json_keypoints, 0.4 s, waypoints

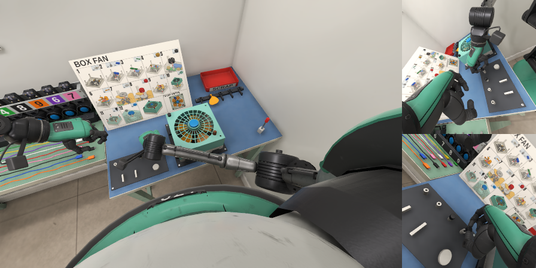R 382 107 831, 0 0 -100, 94 34 0, 3, tips 17 34 106, 18 58 108, 6 46 62, -10 43 55, -22 42 51. L 384 263 950, 0 -1 -100, -35 94 -1, 13, tips 17 -27 106, 18 -66 108, 7 -44 74, -10 -40 66, -22 -39 59. Base. Head -15 59. Camera 73 -17 1423, 49 -13 -86, -26 -97 0
{"right": {"points": [382.0, 106.7, 951.5, 371.1, 102.6, 831.5, 393.0, 110.5, 831.5], "thumb": [17.5, 33.7, 106.2], "index": [18.2, 58.3, 108.3], "middle": [6.2, 45.5, 62.3], "ring": [-9.8, 43.3, 55.0], "little": [-22.5, 41.8, 50.7]}, "left": {"points": [384.2, 264.8, 1070.2, 378.5, 278.6, 950.0, 389.8, 248.0, 950.4], "thumb": [17.1, -27.3, 106.5], "index": [17.5, -66.2, 107.7], "middle": [6.7, -43.6, 74.4], "ring": [-9.7, -40.2, 66.0], "little": [-21.6, -39.0, 59.4]}, "base": [0.0, 0.0, 0.000], "head": [-0.262, 1.025]}

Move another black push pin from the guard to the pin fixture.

{"right": {"points": [381.5, 107.0, 945.1, 372.1, 103.5, 825.1, 390.9, 110.3, 825.1], "thumb": [18.4, 42.9, 101.3], "index": [20.2, 46.8, 100.9], "middle": [6.2, 45.5, 62.4], "ring": [-10.0, 43.8, 54.4], "little": [-22.2, 41.7, 50.9]}, "left": {"points": [384.3, 264.7, 1070.0, 378.6, 278.4, 949.8, 389.8, 248.1, 950.2], "thumb": [17.0, -27.9, 106.4], "index": [17.5, -66.3, 107.6], "middle": [6.7, -43.6, 73.9], "ring": [-9.8, -40.3, 65.5], "little": [-21.0, -39.0, 58.7]}, "base": [-0.1, 0.0, 0.000]}
